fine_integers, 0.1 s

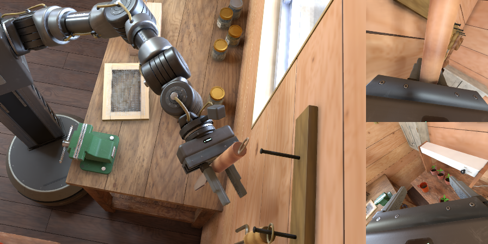R 319 -426 1397, 81 32 -50, 35 -94 -3, 110. L 791 516 1624, 100 4 -1, 4 -100 8, 25. Camera 858 350 2272, -33 20 -92, 41 91 5
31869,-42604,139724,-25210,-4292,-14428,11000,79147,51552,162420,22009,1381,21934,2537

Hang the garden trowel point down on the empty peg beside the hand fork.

31871,-42587,139734,-25210,-4293,-14427,11000,79442,51780,162409,22045,1397,21888,1614
